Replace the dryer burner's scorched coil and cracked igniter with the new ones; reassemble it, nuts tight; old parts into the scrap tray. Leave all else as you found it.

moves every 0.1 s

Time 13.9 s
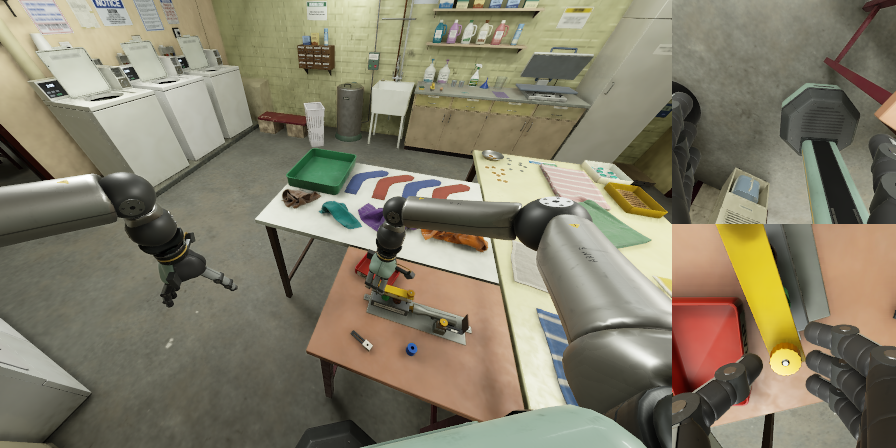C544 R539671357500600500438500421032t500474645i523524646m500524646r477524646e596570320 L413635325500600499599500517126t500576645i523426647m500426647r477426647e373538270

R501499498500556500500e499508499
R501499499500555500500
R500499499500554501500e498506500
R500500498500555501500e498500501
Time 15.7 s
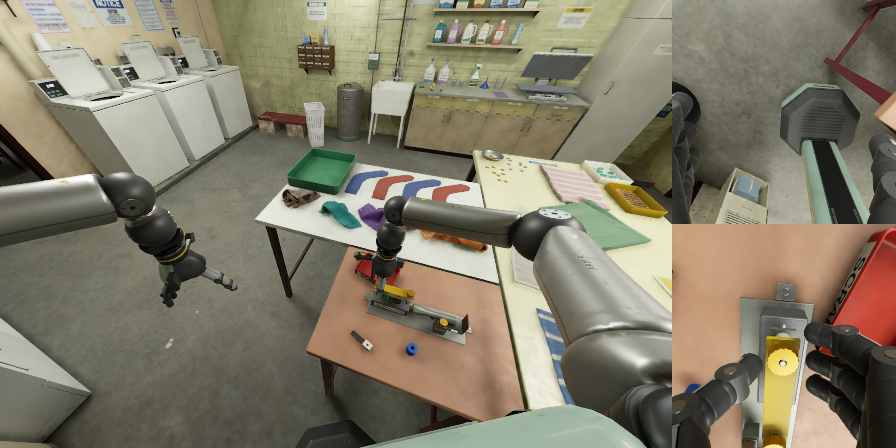C544 R539671356500600500516500599032t500475645i523524646m500524646r477524646e597576319 L413635325500600499599500517126t500576645i523426647m500426647r477426647e373538270

hold
Rt500505500i500495500m500496500r500495500
Rt500505500i500496500m500496500r500496500
Rt500499500m500496500
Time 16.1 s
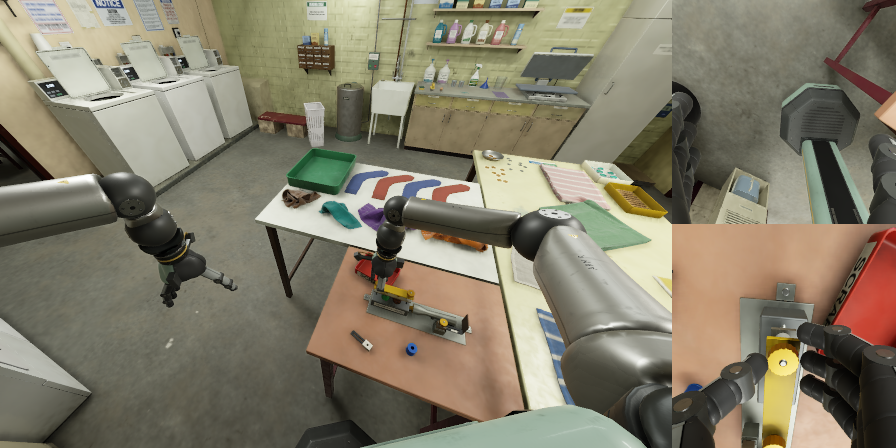C544 R539671356500600500516500599023t500479645i523518646m500520646r477518646e597576319 L413635325500600499599500517126t500576645i523426647m500426647r477426647e373538270

Rt500502499i500500499m500501500r500500499
Rt500505498i500499499m500499499r500499499
R500500499500497500500t500508497i500498499m500498499r500498499
R500499499500479500500t500505499i500499500m500499500r500499500
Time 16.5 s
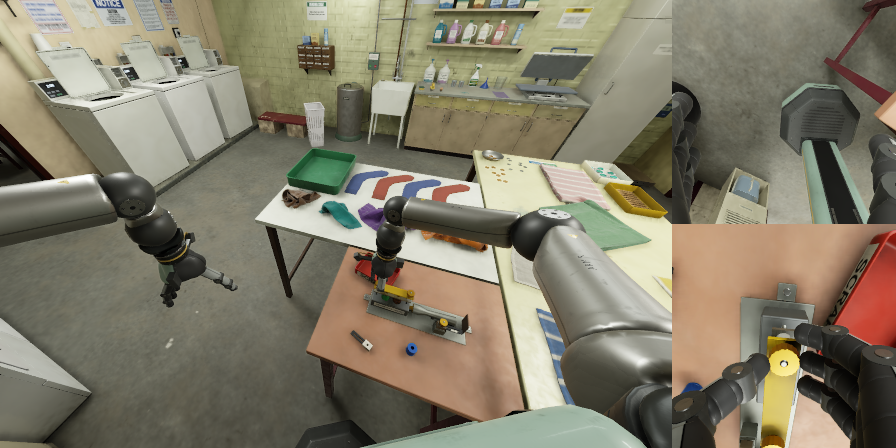C544 R539671356500600500511500599021t500481644i523516646m500519646r477516646e597576319 L413635325500600499599500517126t500576645i523426647m500426647r477426647e373538270

R501499500501460501500t500505499i500499500m500498500r500499500e498492503
R501499500501450501500t500505499i500499500r500499500
R501499500500448500500t500506498m500497499
R501499500500448500500t500507498i500498500m500496499r500498500
